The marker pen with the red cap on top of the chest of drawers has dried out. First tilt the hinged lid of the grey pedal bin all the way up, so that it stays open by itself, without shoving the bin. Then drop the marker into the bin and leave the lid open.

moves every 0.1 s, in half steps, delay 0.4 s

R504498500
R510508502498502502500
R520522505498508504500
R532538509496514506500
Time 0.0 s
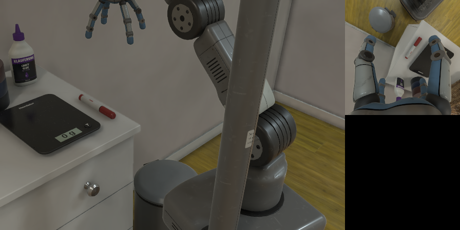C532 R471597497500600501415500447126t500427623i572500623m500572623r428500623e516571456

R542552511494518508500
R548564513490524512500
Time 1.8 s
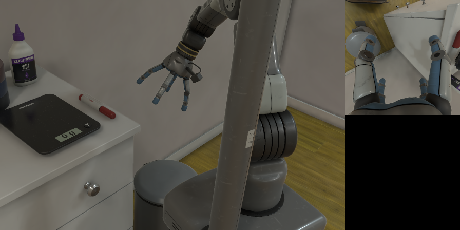C532 R502648508455588487414461533126t500427623i572500623m500572623r428500623e542562458

R528552507490532514500
R526552507490532514500
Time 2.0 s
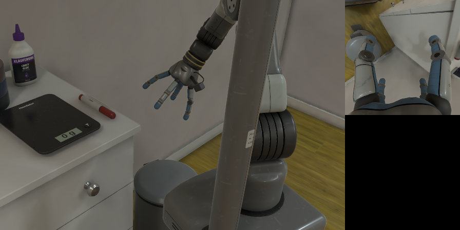C532 R506656509447584489423458548126t500427623i572500623m500572623r428500623e545565463

R526552507488532514500
R526552507488532514500
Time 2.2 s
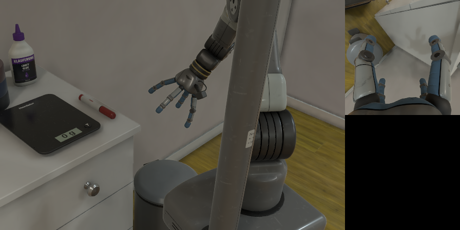C532 R508660510443582491429457556126t500427623i572500623m500572623r428500623e546566465

R526554507488532514500
R526554507488532514500
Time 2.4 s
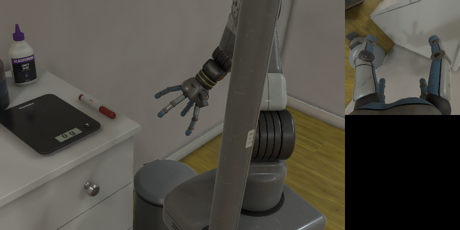C532 R511668511437577496442456568126t500427623i572500623m500572623r428500623e549571471

R524554507490532514500
R524556507490532514500
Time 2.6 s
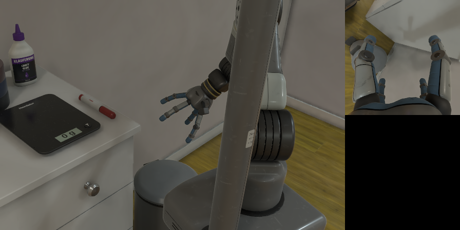C532 R513672512433574498450457575126t500427623i572500623m500572623r428500623e551573473

R524558507488532514500
R522560507488532514500
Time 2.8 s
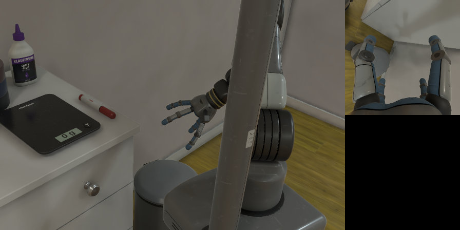C532 R516678513429571503462459583126t500427623i572500623m500572623r428500623e554577477

R522562507488532514500
R522566507490532514500
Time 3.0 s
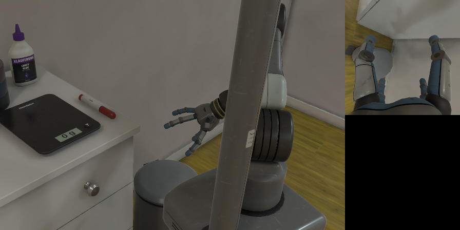C532 R518685514426567509475461588126t500427623i572500623m500572623r428500623e557582481

R522570507490532514500
R522574509488532514500
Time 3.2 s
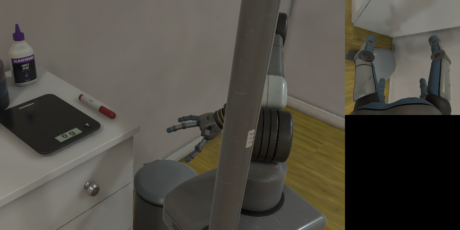C532 R521691515424564515488464593126t500427623i572500623m500572623r428500623e560589484

R520578509488532514500
R518584506488530514500
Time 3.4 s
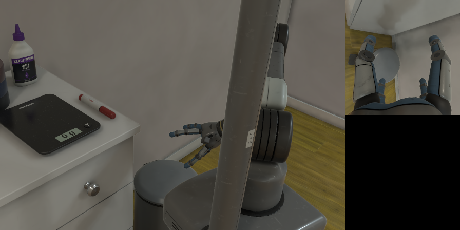C532 R523699516423560521502469595126t500427623i572500623m500572623r428500623e563596487

R516592508488530514500
R512592508492526512500
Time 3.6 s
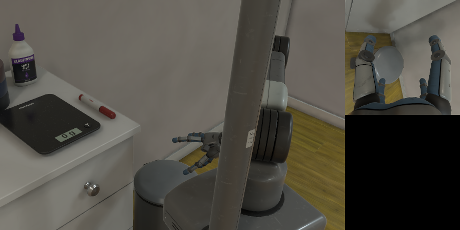C532 R525707517423557528515473595126t500427623i572500623m500572623r428500623e566605489

R508586506494518506500
R504568504496510502500
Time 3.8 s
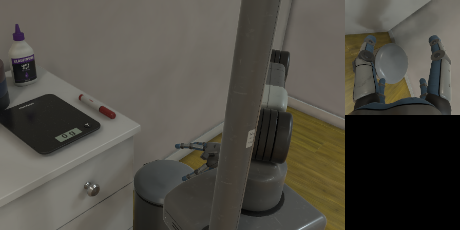C532 R527716519424555534527479594126t500427623i572500623m500572623r428500623e568615491

R502546504
R500524502
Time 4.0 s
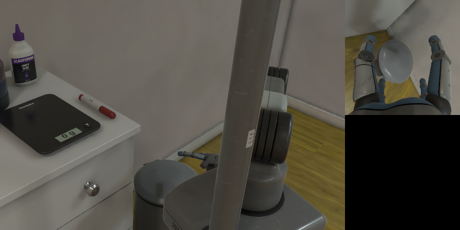C532 R529727520425552540538486591126t500427623i572500623m500572623r428500623e570626490

R500508500
hold
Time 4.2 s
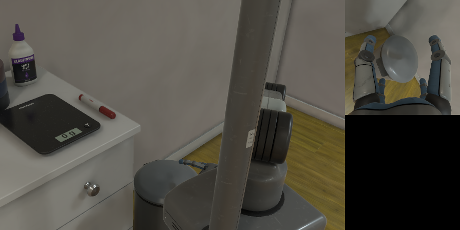C532 R529736521426552543543488589126t500427623i572500623m500572623r428500623e570637488

hold
hold
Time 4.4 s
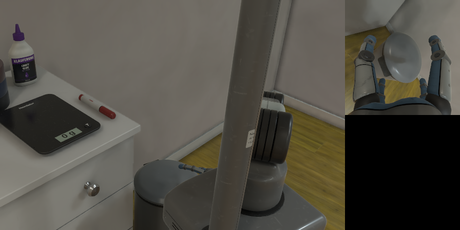C532 R530740521426552543544489589126t500427623i572500623m500572623r428500623e569643487

hold
R500496500
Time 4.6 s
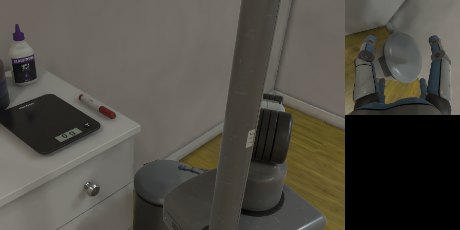C532 R530741521426552543544488589126t500427623i572500623m500572623r428500623e569644486

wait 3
R500502498
R500516498e500520500
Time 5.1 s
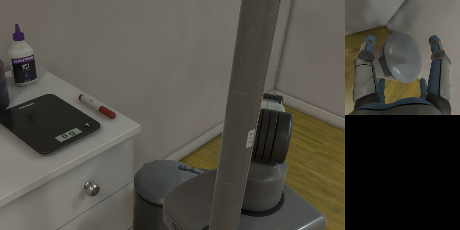C532 R530741521426552543544488589126t500427623i572500623m500572623r428500623e569644487

R502532500e500536500
R502542500e500544500
R500536500e500540500
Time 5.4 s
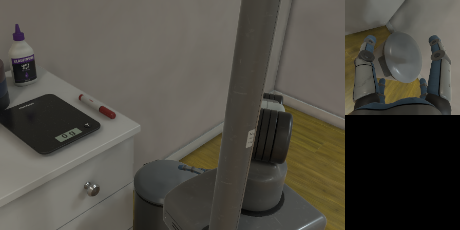C532 R529741521426552543544488589126t500427623i572500623m500572623r428500623e569644487

R500526498e500528502
Re500512504
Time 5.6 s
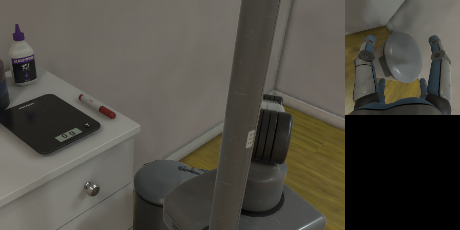C532 R529742521426552544544488589126t500427623i572500623m500572623r428500623e569646486

hold
hold
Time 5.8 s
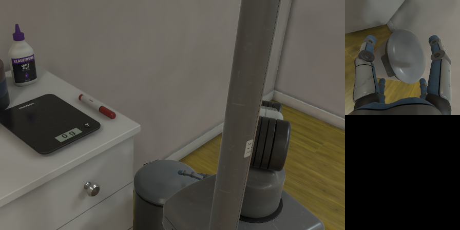C532 R530749521426552543544488589126t500427623i572500623m500572623r428500623e569653486

hold
R500500500
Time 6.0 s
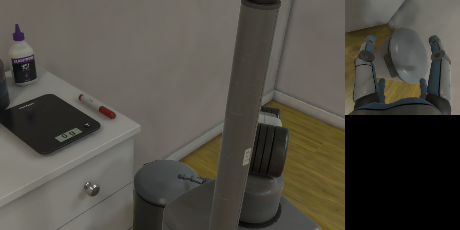C532 R530751521426552543544488589126t500427623i572500623m500572623r428500623e569654486

R498500502
R492506506
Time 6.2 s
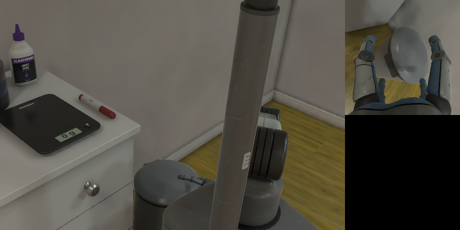C532 R530751521426552544544488589126t500427623i572500623m500572623r428500623e569654487

R484514512
R476514515
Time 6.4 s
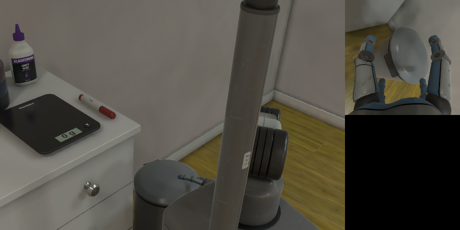C532 R530751521426552543544488589126t500427623i572500623m500572623r428500623e569654487

R474508517
R478496515
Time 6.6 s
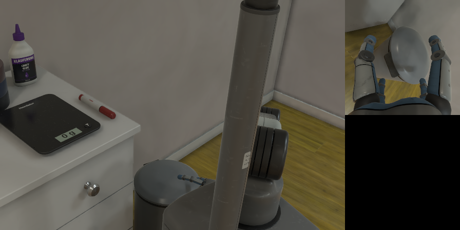C532 R529751522426552543544488589126t500427623i572500623m500572623r428500623e569654487

R486484508
R494472504
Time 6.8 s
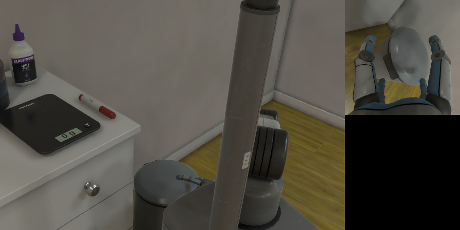C532 R528753523426552543544488589126t500427623i572500623m500572623r428500623e567656486

R498462502
R500454502
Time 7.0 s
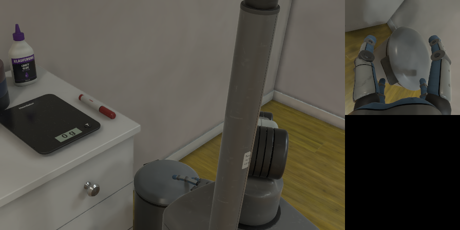C532 R525754525426552543544488589126t500427623i572500623m500572623r428500623e564658486

R500448502r502500501
R496438506r503500501
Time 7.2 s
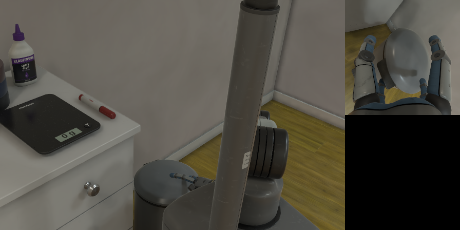C532 R523753526426552543544488589126t500427623i572500623m500572623r427500623e562657487

R494428510502502500500
R492418516502502502500
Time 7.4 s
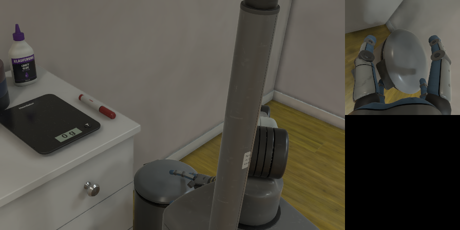C532 R522749526426552544544488589126t500427623i572500623m500572623r425500622e562652489

R489412524502504502500r503500501
R485410532502504502500
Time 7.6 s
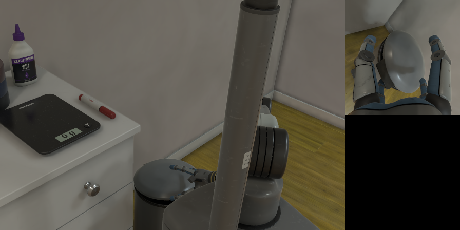C532 R522743526426552544545488589126t500427623i572500623m500572623r426500622e562647490

R481412537502506502500r503500501
R477416541502508504500
